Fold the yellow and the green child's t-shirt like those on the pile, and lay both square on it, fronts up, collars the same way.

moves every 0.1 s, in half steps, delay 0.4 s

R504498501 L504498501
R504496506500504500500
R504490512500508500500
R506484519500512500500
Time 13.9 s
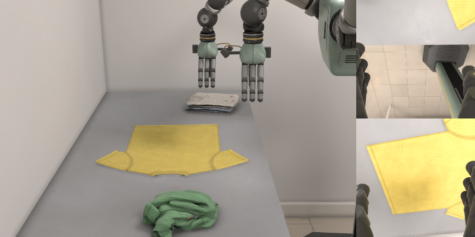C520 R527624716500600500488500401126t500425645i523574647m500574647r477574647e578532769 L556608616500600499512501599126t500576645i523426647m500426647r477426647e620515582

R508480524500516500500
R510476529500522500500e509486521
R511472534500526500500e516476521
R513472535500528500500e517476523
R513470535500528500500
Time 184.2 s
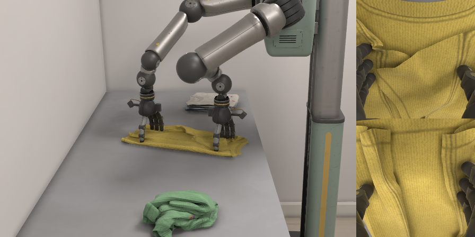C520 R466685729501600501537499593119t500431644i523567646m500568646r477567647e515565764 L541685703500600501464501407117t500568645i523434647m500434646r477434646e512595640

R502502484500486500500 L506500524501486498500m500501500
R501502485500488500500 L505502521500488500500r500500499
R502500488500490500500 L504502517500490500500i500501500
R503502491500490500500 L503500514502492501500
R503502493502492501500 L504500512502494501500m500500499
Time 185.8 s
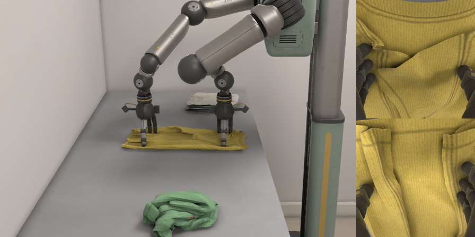C520 R464684721501600501512499599119t500431645i523567647m500568646r477567647e516566754 L543685714501600501488501401117t500568645i523434647m500434646r477434646e512597651

R503478503500506500500t500504501i500498501m500497501r500497501e498500510 L496476494500506500500t500496501i500503501m500504501r500503500e483460500
R503492503500510500500t500502500i500498500m500497500r500498500e500510506 L490486488500510500500t500499500i500503500m500502500r500501500e485462490
R502496505500514500500t500502500i500499500m500498500r500499500e502512507 L483486483502512501500t500499500i500501500m500501500e486456486
R502494507498516499500t500499499i500501499 L477484481502516501500t500496501i500502501m500503501r500501501e484446481
R504492508498518499500t500501500i500498500m500498500r500497500 L471484481501520503500t500500499i500502500m500502500r500502500e484442481
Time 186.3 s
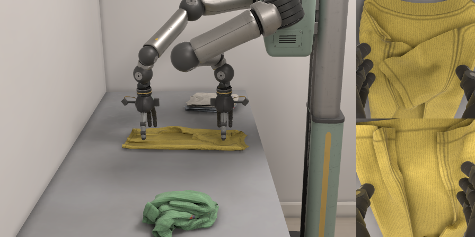C520 R465676721501600501513499599117t500432645i523567647m500567646r477567647e515562760 L543676713500600501487501401114t500566645i523434647m500435646r477434647e506585654

R505490510499522497500t500503500i500496500m500495500r500496500 L465484479501522503500t500497500i500504500m500504500r500503500e487448472
R502490511499526497500t500504500i500496500m500496500r500496500 L459484478502524501500t500498499e494460459
R500490511498526499500i500496500m500495500r500496500 L455486479502526501500t500497499i500503499m500504499r500503499
R503492510498526499500t500502500i500496500r500496500 L452488480502526501500i500504499r500503499
R504492512498526499500t500502500i500496500m500495500r500496500 L451488482502526501500t500498500i500504500m500505500r500503500
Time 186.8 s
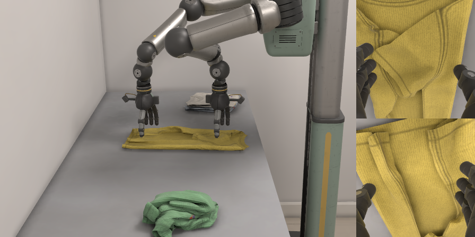C520 R465675722501600500528500596111t500434645i523565647m500563647r477564647e514563763 L536673709499600502472502404107t500563646i523438647m500438647r477437647e501572649

R501492513498526499500t500503500i500496500m500496500r500496500 L451490484501526503500t500497500i500504500r500505500
R501492515499526497500t500505500i500496500m500495500r500496500 L450490486501526503500t500497500i500506500m500505500r500505500
R501494513499526497500t500503499i500496500m500496500r500496500 L450492486501528503500t500496500m500504500r500504500
R501494513498526499500t500505499i500496500m500495500r500496500 L447492487503528503500t500496500i500505500m500505500r500505500
R501494513498526499500t500503500i500496500m500496500r500496500 L448494489502526501500t500496500i500504500r500505500e503480482
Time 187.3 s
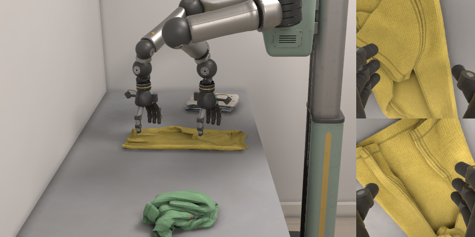C520 R465673725502600497551501586100t500439646i523558647m500556647r477558647e514563769 L523669703500600505450504414098t500560645i523444647m500444646r477441647e501565638

R501494513499526497500t500505500i500496500m500495500r500496500 L448494491502526501500t500494500i500505500m500505500r500505500e501478485
R501494513499526497500t500503500i500495500m500496500r500496500 L449496494501526503500t500496500m500504500r500505500
R500496513498526499500t500506500i500495500m500495500r500496500 L449496494501526503500t500494500i500505500m500505500r500505500
R500496513498526499500t500508500i500495500m500496500r500496500 L446496495501526503500t500496500m500504500r500505500
R501496515498528499500t500510500i500495500m500495500r500495500 L446498495503526503500t500494500i500505500m500505500r500505500
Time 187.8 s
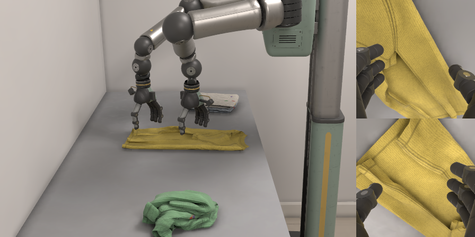C520 R464671729503600495571501571088t500444645i523553647m500550646r477552647e514564773 L508668700500600506429504429087t500555645i523451646m500451646r477449647e502559631

R499496515498526499500t500508500i500495500m500495500r500495500 L448498498504526501500t500496500i500504500m500504500r500505500
R499496515499526497500t500508500i500495500m500495500r500495500 L449498498502526501500t500494500i500505500m500505500r500505500
R500496513499526497500i500495500m500496500r500495500 L448498502501526503500t500496500i500504500m500504500r500505500
R500498513498526499500i500495500m500495500r500495500 L447500504501526503500t500494500i500505500m500505500r500505500e493492523
R499498515498526499500t500504500i500495500m500495500r500495500 L447500504501526503500i500504500m500504500r500505500e492492527
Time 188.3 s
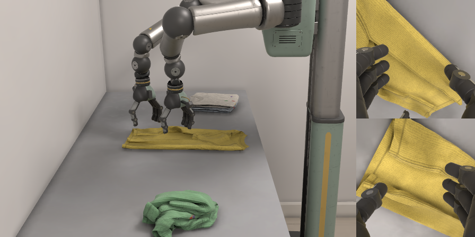C520 R463671732503600493586501550072t500454645i523545647m500543646r477546647e515566778 L493667698500600509414504449073t500548645i523457646m500457646r477456647e502556630

R499498515498526499500t500505500i500495500m500495500r500495500 L449500505503526503500t500493500i500505500m500505500r500505500e493494525
R500498513499526497500t500505500i500495500m500496500r500495500 L449502506503526503500t500495500i500505500m500505500r500505500
R500498513499526497500t500505500i500495500m500495500r500495500 L448504508501526503500t500495500i500505500m500505500r500505500
R500500513498526499500t500505500i500495500m500495500r500495500 L451506512501526503500t500495500i500504500m500504500r500505500
R499498515500526500500t500505500i500495500m500495500r500495500 L452502514501526503500t500495500i500505500m500505500r500505500
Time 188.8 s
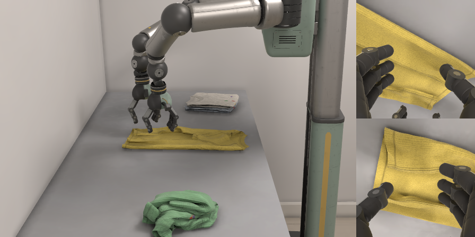C520 R462670736502600491596500527058t500461645i523538647m500536646r477538647e516567783 L478668699501599510404504473061t500542645i523464646m500464646r477463647e501554635

R500498513498524499500t500505500i500495500m500496500r500495500 L456504514502524501500t500495500r500504500
R498500510498520499500t500505500i500495500m500496500r500494500 L461504513502520501500t500495500i500504500m500504500r500504500
R499500508500516500500i500498500m500499500r500498500 L470504512501516503500t500495500i500503500m500503500r500503500
R500498506500514500500t500507498i500497499m500496499r500497499 L477504511501514503500t500495500i500503500m500503500r500503500
R502498505498512499500t500503500i500497500m500498500r500497500 L481502510501512503500t500498500i500501500m500501500r500501500
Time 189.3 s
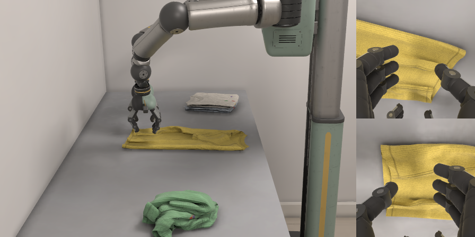C520 R461670739501599489600499503045t500467645i523531647m500530647r477531647e517569786 L464669702503599511400503497047t500535645i523470646m500470646r477470647e499555645

R503498503498508499500t500503499i500498500r500498500 L486500508501508503500t500495499i500503500m500503500r500503500
R504498501500504500500t500500501 Lt500498500i500501500m500501500r500501500
Ri500499500 Lt500496499i500502500m500502500r500502500
R503498499t500499500 L503498499500500500500t500499500i500499500m500499500r500499500
hold
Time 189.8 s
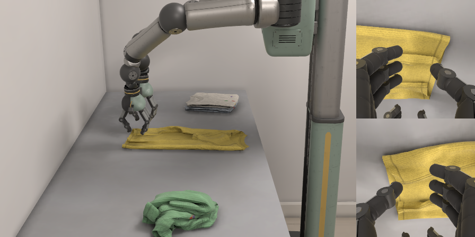C520 R460671741500599488599498488035t500474645i523526647m500526646r477526647e517570788 L456670705503599512401502512038t500529645i523474646m500474646r477474647e499557652

Li500499500m500499500r500499500
hold
hold
R504498501
hold
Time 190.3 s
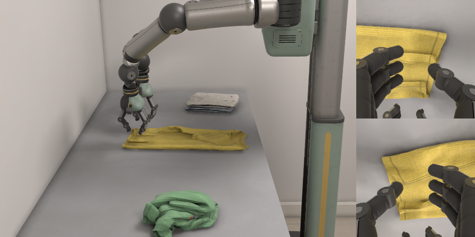C520 R460671741500599488599498487035t500473645i523525647m500526646r477526647e517570788 L455671705503599512401502513034t500527645i523475646m500475646r477475647e499557653

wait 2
R500504500 L501506498
R496512499503500499500 L498514499497500501500t500501500
R493520495504500500500 L496520500496500500500
R491522495504500500500 L494522500496500500500
R491522497504500500500 L496524500496500500500
R491522497504500501500t500499500i500501500m500501500r500501500 L496526500496500500500i500499500m500499500r500499500e508538529
R491524497504500501500 L496526499496500500500
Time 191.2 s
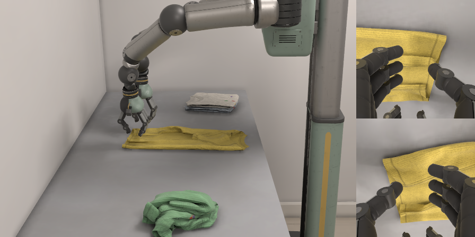C520 R459674741501599489599498487035t500473645i523525647m500526646r477526647e517571784 L454674705503599510401502513035t500527645i523475646m500475646r477475647e499559655

R491524497504500500500 L496524499496500500500
R493520495504500500500 L494518500495500502500
R497514497504500501500 L497514501
R500504500 L502508501
hold
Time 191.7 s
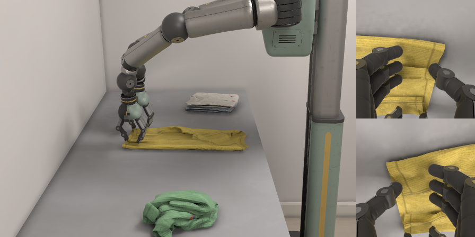C520 R456681740502600493599498487037t500472645i523526647m500526646r477526647e517576770 L452681705503600506401503513036t500527645i523474646m500474646r477474647e501566662

hold
R506498500
L503498499
hold
hold
hold
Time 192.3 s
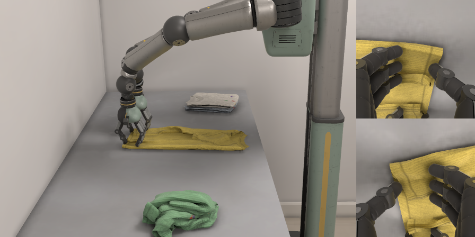C520 R454683740501600495599498487037t500472645i523526647m500527647r477527647e518578764 L451683705503600505401502512036t500527645i523474646m500474646r477474647e501569665

R509496503 L504498500
L505498498
R507496503
hold
hold
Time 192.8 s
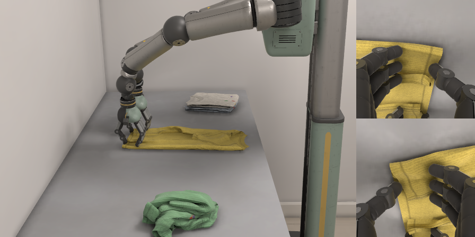C520 R454683739501600495599498487037t500472645i523526647m500527647r477527647e518578765 L451683705503600505401502513036t500527645i523474646m500474646r477474647e501569664

hold
R508500501 L504500500
R508502501 L504502500
R506502502 L504504500
R506502502
R506502500 L504502500
R506502500 L503504499
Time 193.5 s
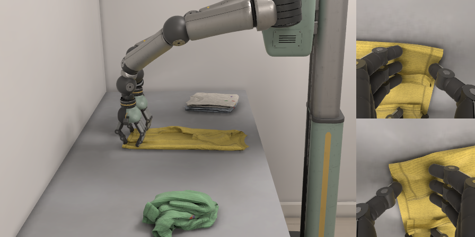C520 R455683740501600495599498487037t500472645i523526647m500527647r477527647e518578765 L452684705502600505401502512036t500527645i523474646m500474646r477474647e501569664

R506502500 L503504499
R507502503 L503504499
hold
Lt500501501
R506502502
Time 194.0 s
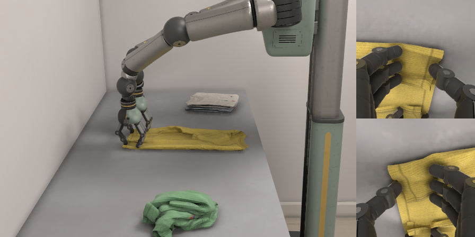C520 R455684739501600495599498487037t500472645i523526646m500527646r477527647e518579763 L452685705503600505401502513036t500527645i523474646m500474646r477474647e502570665

hold
Ri500501501
L504504500t500502500
Rt500500501
Rm500500501 Li500500501
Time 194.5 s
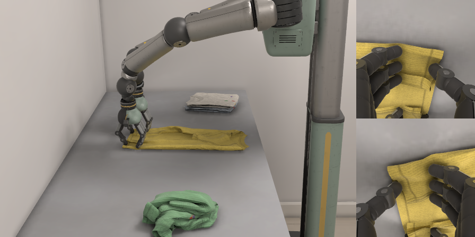C520 R455685740501600495599498487037t500472645i523526646m500526646r477526647e518579762 L451685705502600505401502513036t500527645i523474646m500474646r477474647e502570665

hold
Ri500502501 L503502499t500502501
hold
R506504502
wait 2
Rt500500499m500500499
R506504502500500500500
